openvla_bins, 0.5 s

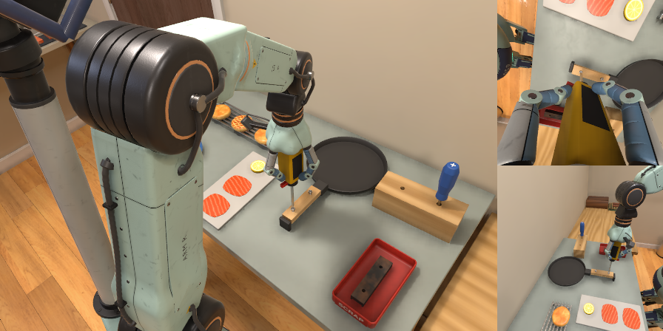R 90 13 804, 10 70 71, 81 -47 34, 37, tips 0 -22 145, 25 14 146, -26 13 146. Base. Camera 768, -12 -70 -70

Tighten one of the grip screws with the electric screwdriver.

129 135 135 129 128 128 40 128 127 129 127 128 127 128 128 128 128 128 128
